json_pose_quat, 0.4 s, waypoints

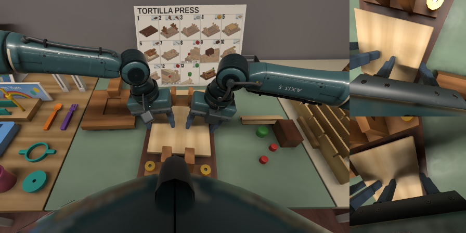R 413 -78 73, 3 21 -98, -7 -98 -21, 64. L 422 44 74, -1 -22 -98, 6 97 -22, 65. Base. Head 0 51. Camera 106 0 500, 63 0 -78, 0 -100 0
{"right": {"position": [0.413, -0.078, 0.073], "rotation": [0.106, -0.994, 0.035, -0.010], "gripper": 0.064}, "left": {"position": [0.422, 0.044, 0.074], "rotation": [0.004, -0.030, -0.994, 0.109], "gripper": 0.065}, "base": [0.000, 0.000, 0.000], "head": [0.000, 0.889]}

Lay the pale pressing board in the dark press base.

{"right": {"position": [0.411, -0.068, 0.067], "rotation": [0.126, -0.991, 0.031, -0.011], "gripper": 0.060}, "left": {"position": [0.420, 0.034, 0.068], "rotation": [0.002, -0.032, -0.991, 0.129], "gripper": 0.060}, "head": [0.002, 0.885]}
